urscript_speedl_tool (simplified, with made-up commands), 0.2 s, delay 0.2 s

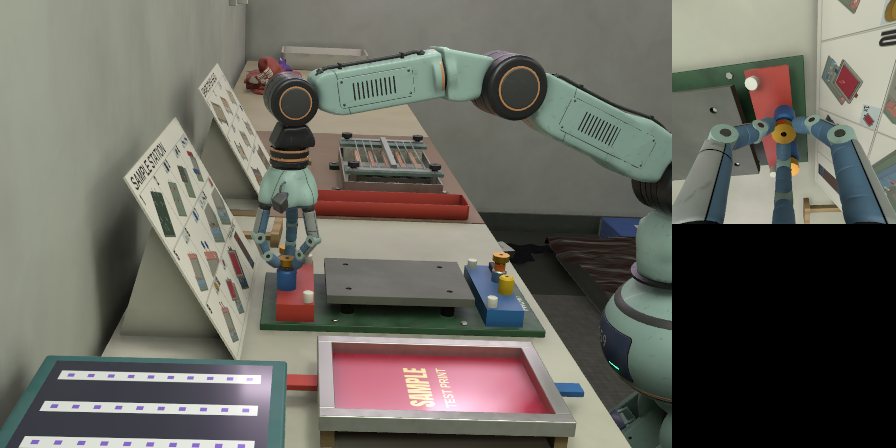R -56 470 1307, 1 100 0, -82 1 58, 21, tips 0 -19 146, 16 9 146, -16 9 146. Base. Camera 561, 1 30 95, 100 -5 0

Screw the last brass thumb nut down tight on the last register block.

speedl(in_tool([-0.002, -0.001, 0.000, 0.00, -0.01, 2.11]), a=5)
rq_move(244)
set_thumb([0.000, 0.000, 0.000])
set_index([0.000, 0.000, 0.000])
set_middle([0.000, 0.000, 0.000])
set_base([0.000, 0.000, 0.00])
